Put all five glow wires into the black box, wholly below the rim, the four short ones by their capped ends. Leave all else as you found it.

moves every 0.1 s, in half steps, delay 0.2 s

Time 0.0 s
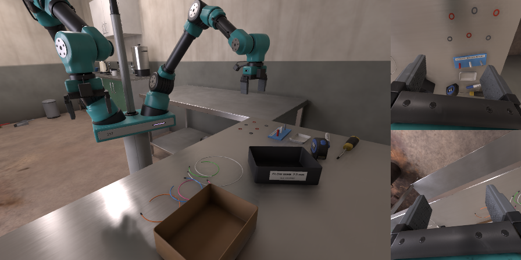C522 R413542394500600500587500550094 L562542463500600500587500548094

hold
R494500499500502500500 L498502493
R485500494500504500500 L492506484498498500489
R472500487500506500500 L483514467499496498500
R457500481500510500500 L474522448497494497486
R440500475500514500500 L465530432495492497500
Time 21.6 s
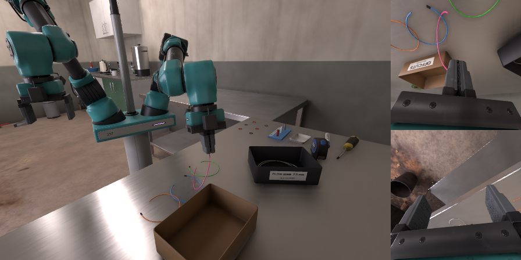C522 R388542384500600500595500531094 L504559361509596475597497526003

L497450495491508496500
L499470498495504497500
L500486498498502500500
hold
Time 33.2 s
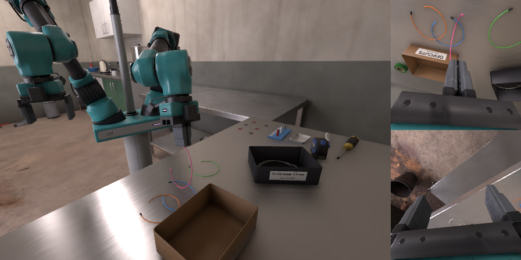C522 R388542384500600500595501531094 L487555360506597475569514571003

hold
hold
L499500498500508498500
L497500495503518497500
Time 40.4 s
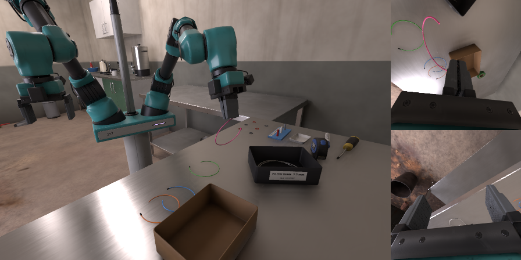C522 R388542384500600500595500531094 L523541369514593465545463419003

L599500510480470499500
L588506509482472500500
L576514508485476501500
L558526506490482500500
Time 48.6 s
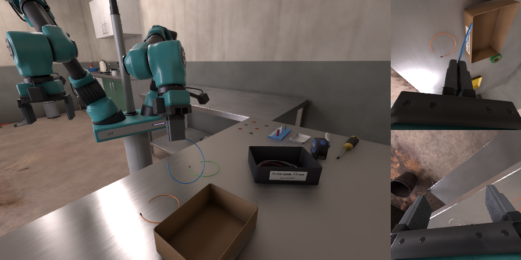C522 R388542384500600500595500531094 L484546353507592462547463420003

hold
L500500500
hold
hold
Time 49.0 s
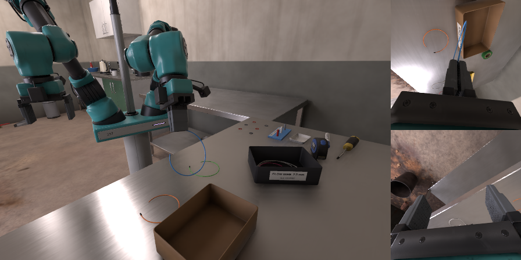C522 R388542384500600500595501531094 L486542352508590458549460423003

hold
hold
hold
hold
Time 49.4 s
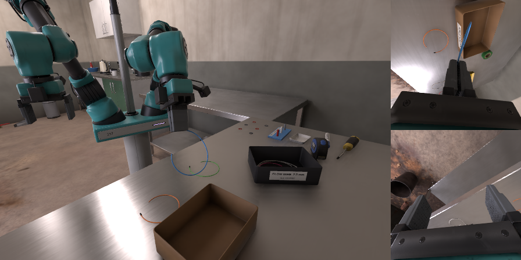C522 R388542384500600500595501531094 L486542352508590458549460423003

L510498502500498500500
L523498506498496500500
L543496509498494500500
L561496513496492499500
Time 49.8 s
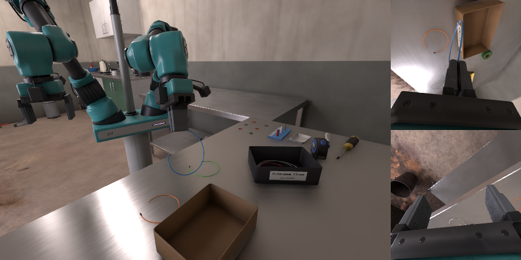C522 R388542384500600500595501531094 L487542352509590458549460423003

L582496520496490499500
L593494523495488497500
L603492523493486496500
L603494523493486496500
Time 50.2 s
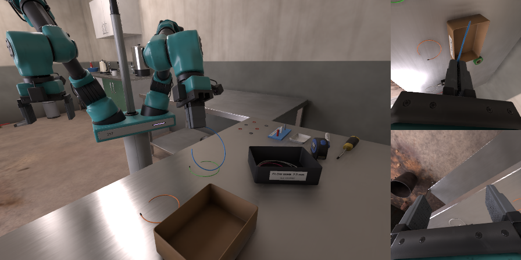C522 R388542384500600500595500531094 L499541355512589457553457427003

L603498523491486496500
L603496523487486495500
L605498526487486493500
L603500525487486493500
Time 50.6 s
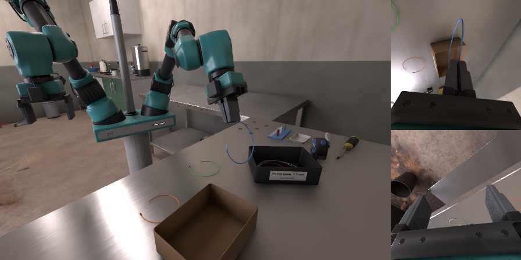C522 R388542384500600500595500531094 L522540360519586453559452435003

L603500523485486492500
L600502522485488494500
L588510520489488495500
L572518518493490496500
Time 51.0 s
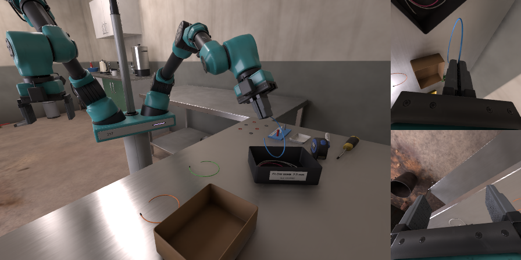C522 R388542384500600500595500531094 L545539366528580447563443447003

L552532513497494497500
L535544509500496500500
L516560502503498503500
L504570501505498503500
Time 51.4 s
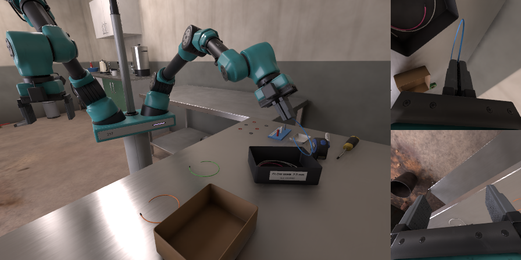C522 R388542384500600500595500531094 L561543369534576444565438455003

L495576503509500506500
L488574505513500507500
L483570510516500510500
L476566513521500513500
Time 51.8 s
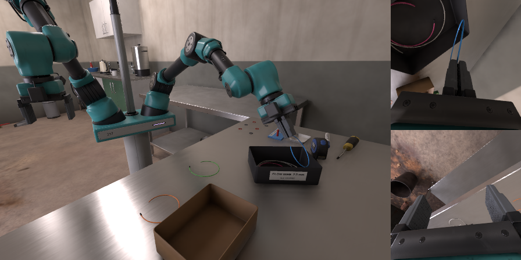C522 R388542384500600500595501531094 L563558370532579448567442453003

L471558516525500516500
L469552517525500516500
L471544518523500516500
L476536513519500513500
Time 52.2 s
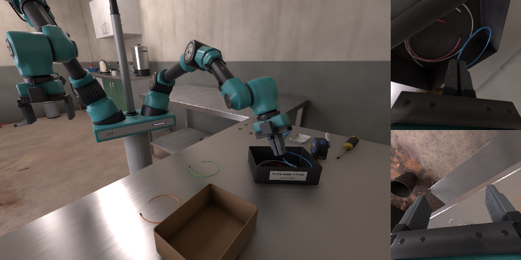C522 R388542384499600500595501531094 L559572372526587459571454447003

L484524508513500507500
L490514506507500506514
L495506503503500503500
L500502502
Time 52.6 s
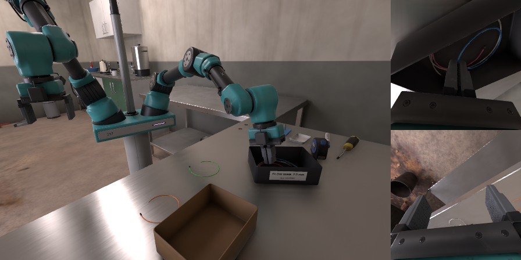C522 R388542384499600500595501531094 L553581376516595473575471441003

hold
hold
hold
hold
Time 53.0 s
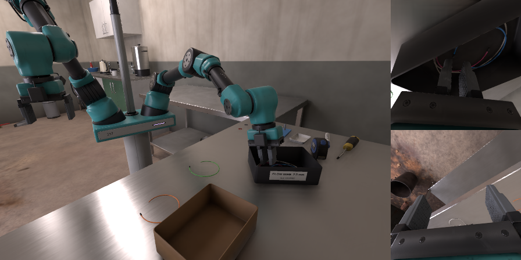C522 R388542384500600500595501531094 L553582376515596475576473440017

L500490500
L498478501
L495460503
L488448505501498502500
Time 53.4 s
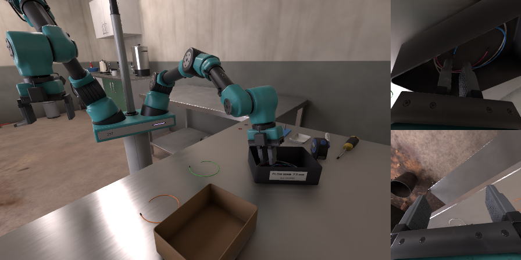C522 R388542384500600500595501531094 L553582376515596475576473440017

L471444507505492505500
L452452509506488508500
L429468511510482511500
L410484513511476513500
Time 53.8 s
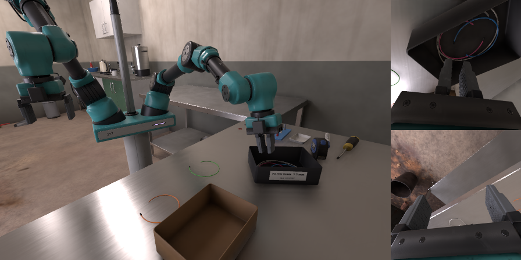C522 R388542384499600500595501531094 L550571378514596477578475442017

L400498513511474513500
L400508514511472513500
L400516513510472511500
L400522513508472508500
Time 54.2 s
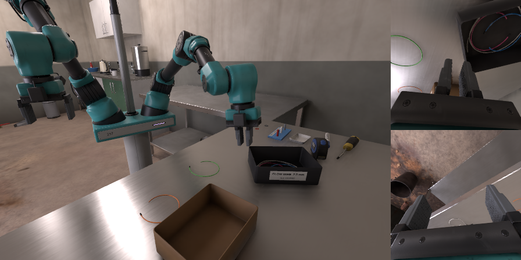C522 R388542384499600500595501531094 L534566380509598484587484453017

L400522513509472506500
L400522513509472506500
L408522512508474508500
L421518511507478506500
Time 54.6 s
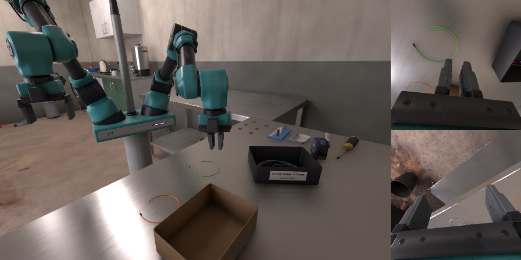C522 R388542384499600500595501531094 L509570383504600493596494474017

L443514507505484503500
L464508504503490503500
L485504502
hold
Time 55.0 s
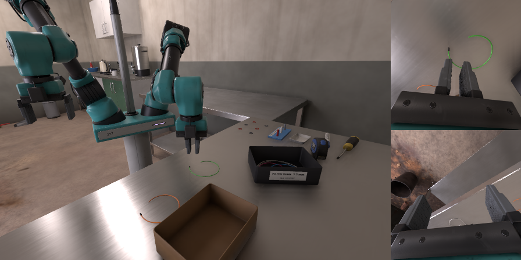C522 R388542384499600500595501531094 L492574385501600499600499491017

hold
L500508502
L499518504
L498534508
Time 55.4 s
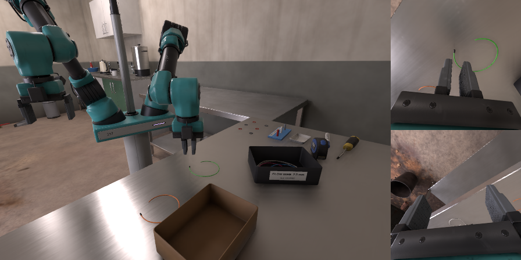C522 R388542384500600500595501531094 L490575386501600500600499493017

L500544510
L500548510
L500542508
L501534504
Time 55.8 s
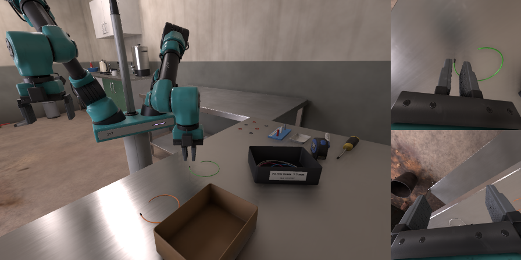C522 R388542384500600500595501531094 L490583387500600500600500493017

L500524502
L500514502
L500508500
hold
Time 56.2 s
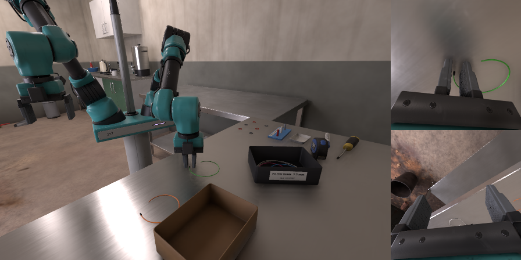C522 R388542384500600500595501531094 L489590388500600500600500493017

hold
L500504500500500500483
hold
hold
hold
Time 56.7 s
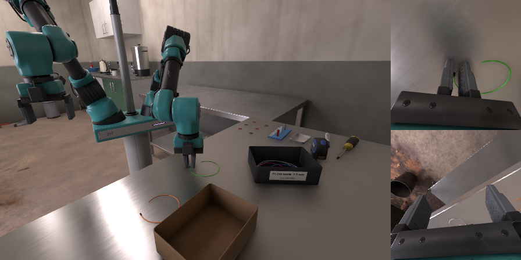C522 R388542384500600500595501531094 L489590388500600500600500493008

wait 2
L500496500
L500486500
L505466497
L509448496
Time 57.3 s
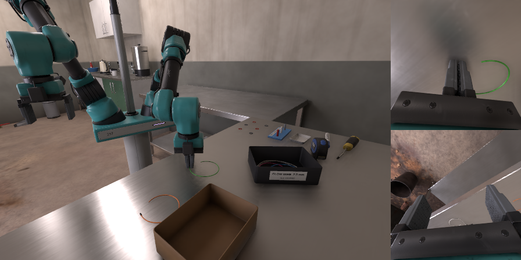C522 R388542384500600500595501531094 L490589389500600500600500493003

L516432494
L523422491
L530416489500498500500
L532412487
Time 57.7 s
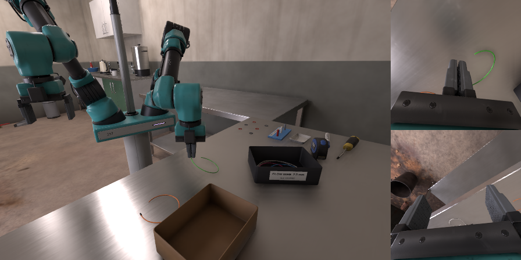C522 R388542384500600500595501531094 L491579388500600500600500493003

L534410488
L534412488
L530420487500498500500
L525430490
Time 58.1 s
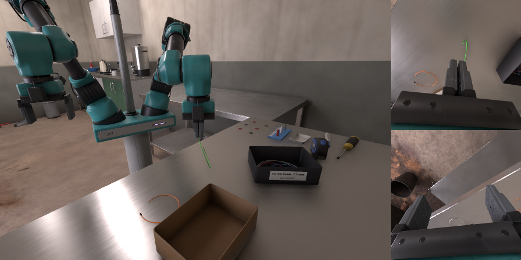C522 R388542384500600500595501531094 L499557385500600499600500493003

L518450492
L511470497
L507488498
L502496499
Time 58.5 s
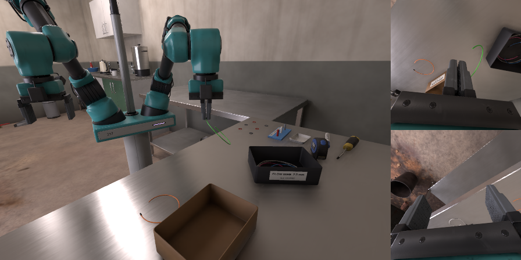C522 R388542384499600500595501531094 L504544383500600499600500494003

hold
hold
hold
hold
